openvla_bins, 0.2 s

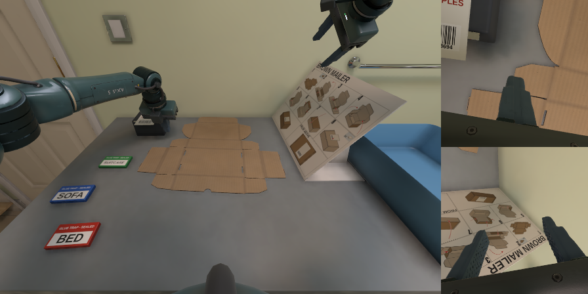R 282 -270 473, -8 12 99, -23 -97 10, 70. L -204 -72 654, 1 55 83, 100 5 -4, 0. Base. Head 0 38. Camera 417, 0 -79 -61

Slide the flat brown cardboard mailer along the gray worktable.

127 130 130 128 125 117 163 128 128 128 128 128 128 0 128 128 128 128 128
